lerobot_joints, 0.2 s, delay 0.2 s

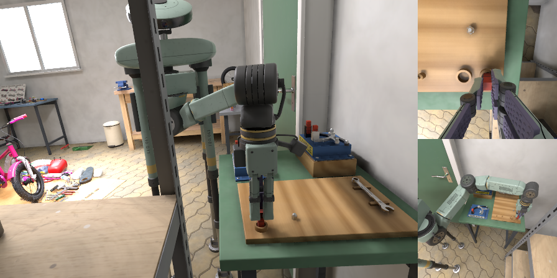R joints -61 110 88 81 71 94 -103, 767 181 882, 1 0 -100, 99 -14 1, 11. Torso joints 543. Base. Camera 1189 61 1177, -95 7 -31, 10 99 -9
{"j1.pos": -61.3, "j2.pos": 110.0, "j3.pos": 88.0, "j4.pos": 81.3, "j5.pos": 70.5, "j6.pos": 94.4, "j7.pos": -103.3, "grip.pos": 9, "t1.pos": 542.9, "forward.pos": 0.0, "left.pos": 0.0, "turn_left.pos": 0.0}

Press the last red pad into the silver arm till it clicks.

{"j1.pos": -62.0, "j2.pos": 111.6, "j3.pos": 86.6, "j4.pos": 81.1, "j5.pos": 69.1, "j6.pos": 96.0, "j7.pos": -103.1, "grip.pos": 0, "t1.pos": 543.0, "forward.pos": -0.1, "left.pos": 0.0, "turn_left.pos": 0.0}
